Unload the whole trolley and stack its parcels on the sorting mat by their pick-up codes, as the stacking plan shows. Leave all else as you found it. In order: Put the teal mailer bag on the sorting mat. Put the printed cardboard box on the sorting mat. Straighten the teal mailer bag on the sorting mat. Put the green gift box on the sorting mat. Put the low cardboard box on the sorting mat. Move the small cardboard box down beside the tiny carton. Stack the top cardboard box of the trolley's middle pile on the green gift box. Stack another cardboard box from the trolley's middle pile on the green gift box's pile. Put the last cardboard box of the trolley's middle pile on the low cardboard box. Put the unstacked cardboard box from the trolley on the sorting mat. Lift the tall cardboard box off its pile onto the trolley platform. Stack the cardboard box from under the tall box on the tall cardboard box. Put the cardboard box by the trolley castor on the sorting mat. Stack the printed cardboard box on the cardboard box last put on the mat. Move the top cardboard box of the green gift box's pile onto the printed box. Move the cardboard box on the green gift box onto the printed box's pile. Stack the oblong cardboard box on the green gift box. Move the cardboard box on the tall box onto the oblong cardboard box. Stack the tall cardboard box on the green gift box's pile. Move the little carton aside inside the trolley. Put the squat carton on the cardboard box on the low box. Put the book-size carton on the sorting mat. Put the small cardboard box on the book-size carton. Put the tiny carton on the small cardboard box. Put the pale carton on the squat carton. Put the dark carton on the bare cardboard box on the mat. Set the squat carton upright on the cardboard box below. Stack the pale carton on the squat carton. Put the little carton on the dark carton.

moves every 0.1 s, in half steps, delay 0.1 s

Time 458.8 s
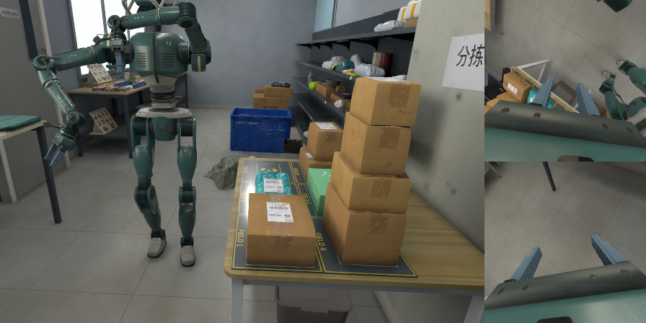C520 R290622575454580461436500577097e273526634 L368530601511593464482538591044e436468619

B474514472
B478512477
B483509482
B488506487
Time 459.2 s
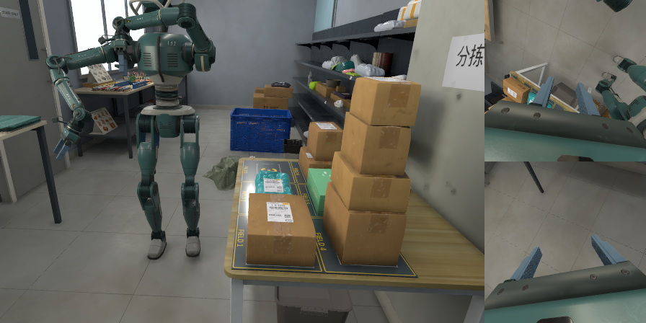C520 R286622593451580465442500581097e273526649 L366530613508592463489538592044e436468624

B492504492
hold
B497502503
B492505512
